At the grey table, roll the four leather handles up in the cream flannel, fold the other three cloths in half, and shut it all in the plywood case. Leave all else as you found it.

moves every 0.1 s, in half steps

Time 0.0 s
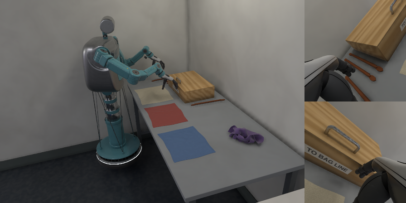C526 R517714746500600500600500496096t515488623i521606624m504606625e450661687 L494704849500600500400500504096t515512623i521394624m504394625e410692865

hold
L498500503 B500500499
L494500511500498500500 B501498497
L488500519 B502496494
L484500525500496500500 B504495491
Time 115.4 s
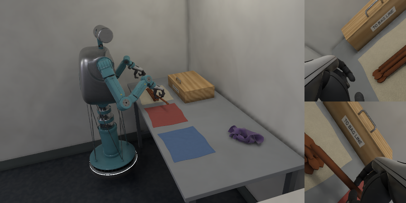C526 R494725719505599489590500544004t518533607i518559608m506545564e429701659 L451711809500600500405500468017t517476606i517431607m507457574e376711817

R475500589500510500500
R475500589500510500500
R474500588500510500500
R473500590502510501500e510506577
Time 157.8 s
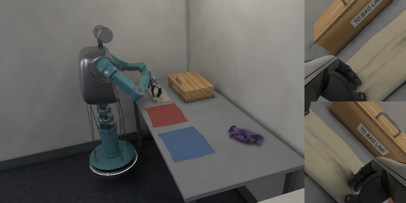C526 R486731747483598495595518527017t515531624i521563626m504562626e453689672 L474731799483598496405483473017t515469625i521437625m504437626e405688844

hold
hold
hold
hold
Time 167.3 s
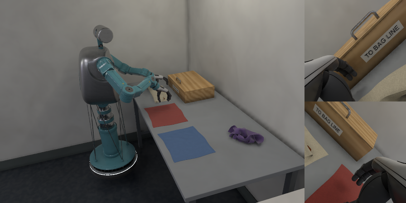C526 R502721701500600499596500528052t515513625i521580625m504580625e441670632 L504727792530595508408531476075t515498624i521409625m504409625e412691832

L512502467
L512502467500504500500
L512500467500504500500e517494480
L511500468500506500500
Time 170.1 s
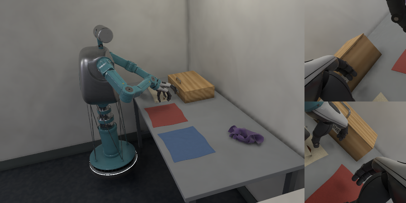C526 R502721701500600499596500528052t515513625i521580625m504580625e441670632 L518728741531595500405531501075t515498624i521409625m504409625e433676797

L506500475
L505500484500502500500
hold
hold
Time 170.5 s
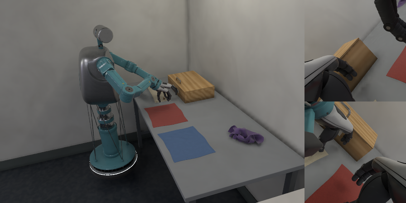C526 R502721701500600499596500528052t515513625i521580625m504580625e441670632 L519728737530595499405530503075t515498624i521409625m504409625e433674792

L500500500
hold
hold
L494490505499496504500t500493500i500508500m500506500
L488482513499492512500t500487500i500513500m500511500e513486520
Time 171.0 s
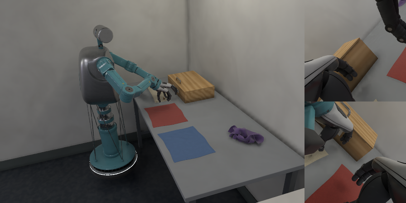C526 R502721701500600499596500528052t515513625i521580625m504580625e441670632 L518726738528596500404528501068t515495624i521413625m504412625e433674793

L480474523500488517500t500487500i500514500m500512500e517476528
L474474528500486520500t500488500i500506500m500512500e513478530
R500500500 L470480533500486517500t500497500i500504500m500505500e508488533
L471490538499486514500t500498500i500503500m500504500e507490540
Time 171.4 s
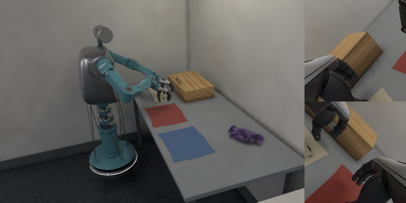C526 R502721701500600499596500528052t515513625i521580625m504580625e441670632 L512722744517599501402517492045t516483624i521423625m504424625e436671799

L470498543499488512500t500502500i500500501m500499500e506490545
L472500544500488510500t500492500i500504500m500503500e502492544
L470500543498488509500t500499500i500501500m500501500
L472502541498490509500t500494499i500505499m500502499
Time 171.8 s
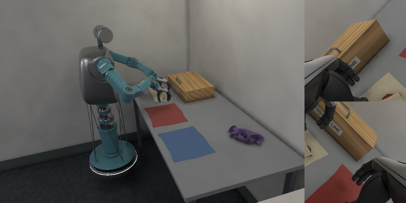C526 R502721701500600499596500528052t515513625i521580625m504580625e441670632 L506722753510599501402510483039t516480624i521426625m504426625e436670809

L470502543499490512500t500501500i500499500m500500501
L470502543499490512500m500500501
L473502542498490509500
L474504541498490509500
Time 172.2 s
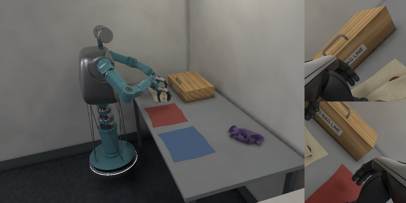C526 R502721701500600499596500528052t515513625i521580625m504580625e441670632 L499722762503600500403503476040t515481624i521426625m504426626e434671817

L479502532500492507500
L486500522499494504500m500500499
L493500510
hold
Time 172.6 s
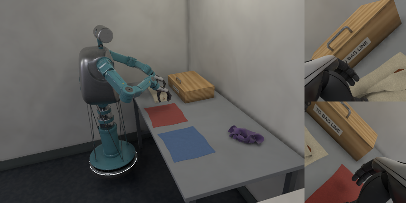C526 R502721701500600499596500528052t515513625i521580625m504580625e441670632 L497722766500600500404500472040t515481624i521425625m504426625e433672822

hold
L499504502502500497500
L499508504503500492500e498500506
L498514506503500490500
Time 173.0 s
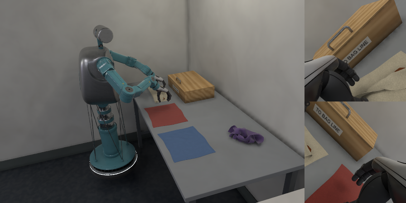C526 R502721701500600499596500528052t515513625i521580625m504580625e441670632 L497724767504600501404504472040t515481624i521425625m504426625e432672822

L500514507504500488500
L498516509505500486500
L498516509504500485500
L497516508504500485500
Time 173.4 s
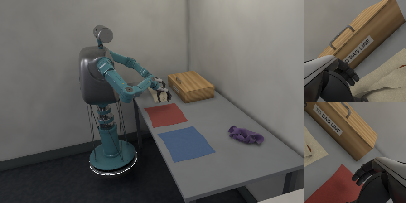C526 R502721701500600499596500528052t515513625i521580625m504580625e441670632 L497727769514599504405514472040t515481624i521425625m504426625e430675824

L500516507504500488500
L505514506503500490500
L511510506
L514508505
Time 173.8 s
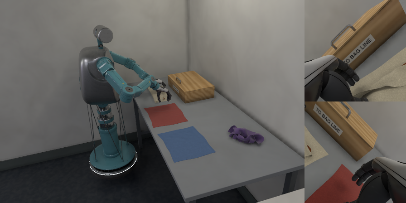C526 R502721701500600499596500528052t515513625i521580625m504580625e441670632 L498730770520598506406520473040t515481624i521425625m504426625e429677824

L518504503
L518504503
L516504502501502498500
L516504502501504498500
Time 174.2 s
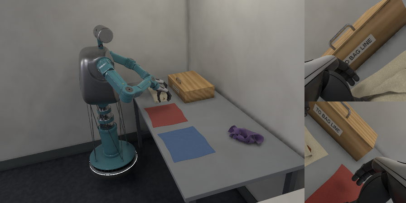C526 R502721701500600499596500528052t515513625i521580625m504580625e441670632 L502731771520598506406521474040t515481624i521425625m504426625e430676823

L517502500
L517504500500504500500
L518504499e506490495
L518504499500504500500
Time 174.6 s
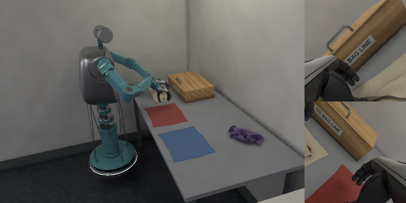C526 R502721701500600499596500528052t515513625i521580625m504580625e441670632 L506731771520598506405521476040t515481624i521425625m504426625e431675822

L515504496
L514506495500504500500
L515506496500504500500
L512506497498504499500
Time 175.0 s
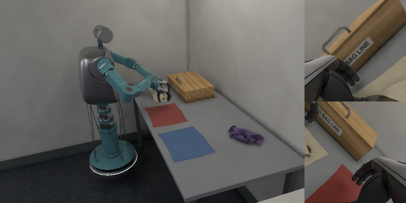C526 R502721701500600499596500528052t515513625i521580625m504580625e441670632 L509733770520598505404521479040t515481624i521425625m504426625e432675820

L508504499
L504502498
hold
hold
hold
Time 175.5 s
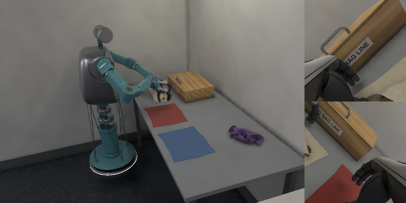C526 R502721701500600499596500528052t515513625i521580625m504580625e441670632 L510733769521598504404521479040t515481624i521425625m504426625e432675819

L499500494500502500500
L501500488500504500500
L503500482501504498500
L503498480501504498500
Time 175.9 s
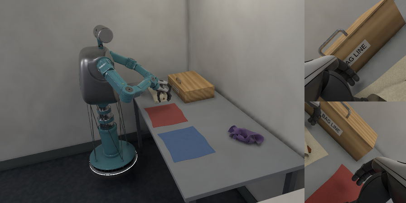C526 R502721701500600499596500528052t515513625i521580625m504580625e441670632 L510733767521598504404522482040t515481624i521425625m504426625e432675818

L501498478501506498500
L503498480500506497500
L503500480500506497500
L504500478500506500500
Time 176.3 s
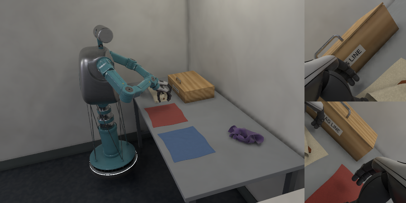C526 R502721701500600499596500528052t515513625i521580625m504580625e441670632 L511733762523597504404523486040t515481624i521425625m504426625e432675815

L502500477500506500500
L502498477500506497500
L503500480500506497500
L503498480501506498500
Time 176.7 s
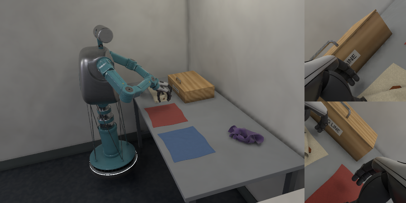C526 R502721701500600499596500528052t515513625i521580625m504580625e441670632 L511732758524597502403524490040t515481624i521425625m504426625e433675812

L502498477500506500500
L504500478500506500500e506492485
L503500480500506500500
L503498480500506500500
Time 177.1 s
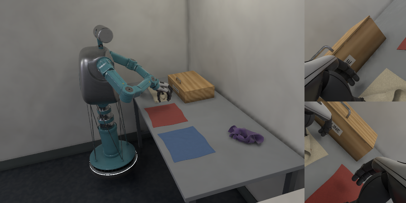C526 R502721701500600499596500528052t515513625i521580625m504580625e441670632 L512732753524597502403524495040t515481624i521425625m504426625e434674809

L501500478500506500500
L502500477500506500500
L502500477500506500500
L504500478500506500500
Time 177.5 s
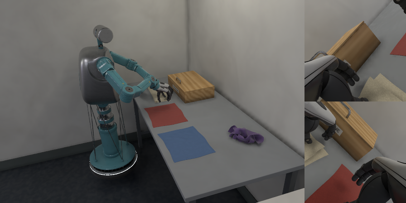C526 R502721701500600499596500528052t515513625i521580625m504580625e441670632 L512732748524597501403524499040t515481624i521425625m504426625e434674806

L504500478500506500500
L506500479500506500500
L506500479498506499500
L506498479498506499500
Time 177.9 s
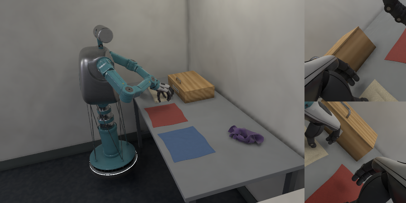C526 R502721701500600499596500528052t515513625i521580625m504580625e441670632 L514732743524597499403524503040t515481624i521425625m504426625e435674802

L506500479500506500500
L506500479
L505500484500504500500
L503500490
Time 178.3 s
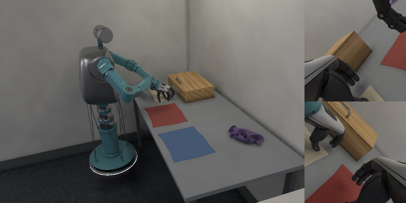C526 R502721701500600499596500528052t515513625i521580625m504580625e441670632 L515732740524597499403524506040t515481624i521425625m504426625e435673798

hold
hold
hold
R500500500500500503500t500496500i500504500m500504500 L494488508499494504500t500506500i500495500m500494500
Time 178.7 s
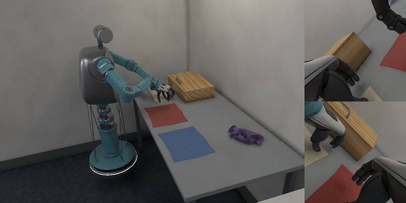C526 R502721701500600499596500528052t515513625i521580625m504580625e441670632 L515732739524597499403524506041t515481624i521425625m504425625e435673797

R500498500499500504500 L488472519500488510500t500510500i500490500m500490500e510484523
R502498504498500506500m500504500 L483460530500484513500e513478532
R502498511497500508500 L478458539501482516500e511478536
R500498523497500510500 L474466548498482519500e506484542
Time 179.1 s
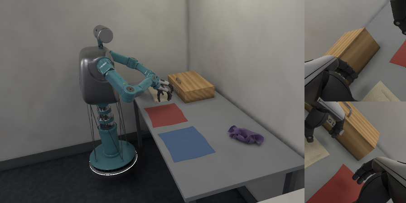C526 R502720703495600498596505528059t515510625i521584625m504584625e443671633 L510724746514599501401514494059t515490624i521416625m504416625e437669803

R499498532497500510500 L471480556498484519500e501490548
R498498539497500510500 L470488560498486519500
R499498542497500510500 L472492561497488518500
R499500544497500510500 L472494561497488518500
